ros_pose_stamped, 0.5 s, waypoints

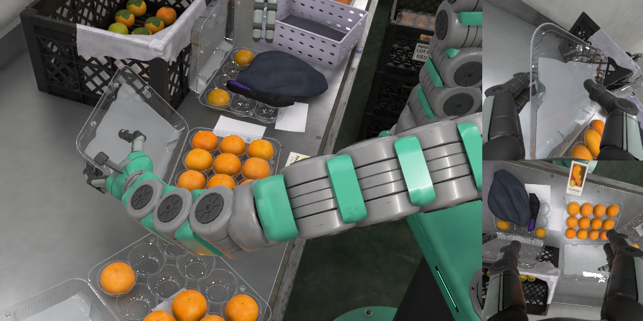R 455 -279 335, 0 0 -100, 23 97 0, 126, tips 0 -75 146, 12 74 147, -12 74 147. L 767 -144 129, 36 -89 -27, -70 -45 55, 66, tips 0 42 145, 12 -41 146, -12 -41 147. Camera 681 653 866, -15 -70 -70, -99 16 5
right_pose: {position: {x: 0.4546, y: -0.2786, z: 0.3346}, orientation: {x: -0.114, y: -0.994, z: 0.000, w: 0.000}}
right_gripper: {position: 0.1261}
right_thumb: {thumb_x: 0.0000, thumb_y: -0.0749, thumb_z: 0.1456}
right_index: {index_x: 0.0115, index_y: 0.0736, index_z: 0.1467}
right_middle: {middle_x: -0.0115, middle_y: 0.0736, middle_z: 0.1467}
left_pose: {position: {x: 0.7672, y: -0.1435, z: 0.1287}, orientation: {x: 0.764, y: -0.225, z: 0.376, w: 0.473}}
left_gripper: {position: 0.0657}
left_thumb: {thumb_x: 0.0000, thumb_y: 0.0417, thumb_z: 0.1452}
left_index: {index_x: 0.0115, index_y: -0.0414, index_z: 0.1465}
left_middle: {middle_x: -0.0115, middle_y: -0.0408, middle_z: 0.1466}

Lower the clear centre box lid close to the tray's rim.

right_pose: {position: {x: 0.4546, y: -0.2787, z: 0.3346}, orientation: {x: -0.114, y: -0.994, z: 0.000, w: 0.000}}
left_pose: {position: {x: 0.7343, y: -0.1336, z: 0.1570}, orientation: {x: 0.717, y: -0.376, z: 0.435, w: 0.394}}
left_thumb: {thumb_x: 0.0000, thumb_y: 0.0416, thumb_z: 0.1453}
left_index: {index_x: 0.0115, index_y: -0.0412, index_z: 0.1465}
left_middle: {middle_x: -0.0115, middle_y: -0.0415, middle_z: 0.1466}
